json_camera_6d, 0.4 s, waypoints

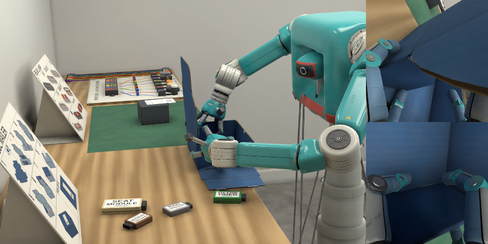R 67 48 1899, -38 92 12, -75 -38 54, 61, tips 0 -36 123, 35 0 123, 0 38 123, -38 0 123. L 82 72 1688, -13 -4 99, -36 -93 -8, 96, tips 0 55 123, 54 0 123, 0 -54 124, -55 0 124. Base. Camera 1372, -4 -97 -26
{"right": {"position": [0.067, 0.048, 1.899], "rotation": [-0.543, -0.112, -0.832, -0.749, -0.383, 0.540], "gripper": 0.061, "thumb": [0.000, -0.036, 0.123], "index": [0.035, 0.000, 0.123], "middle": [0.000, 0.038, 0.123], "ring": [-0.038, 0.000, 0.123]}, "left": {"position": [0.082, 0.072, 1.688], "rotation": [-0.925, 0.366, -0.104, -0.358, -0.930, -0.084], "gripper": 0.096, "thumb": [0.000, 0.055, 0.123], "index": [0.054, 0.000, 0.123], "middle": [0.000, -0.054, 0.124], "ring": [-0.055, 0.000, 0.124]}, "base": [0.000, 0.000, 0.000]}

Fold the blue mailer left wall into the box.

{"right": {"position": [0.066, 0.049, 1.901], "rotation": [-0.546, -0.106, -0.831, -0.747, -0.387, 0.540], "gripper": 0.060, "thumb": [0.000, -0.036, 0.123], "index": [0.036, 0.000, 0.123], "middle": [0.000, 0.037, 0.123], "ring": [-0.036, 0.000, 0.123]}, "left": {"position": [0.085, 0.084, 1.694], "rotation": [-0.919, 0.382, -0.101, -0.372, -0.923, -0.102], "gripper": 0.120, "thumb": [0.000, 0.055, 0.123], "index": [0.052, 0.000, 0.124], "middle": [0.000, -0.081, 0.115], "ring": [-0.055, 0.000, 0.123]}, "base": [0.000, 0.000, 0.000]}
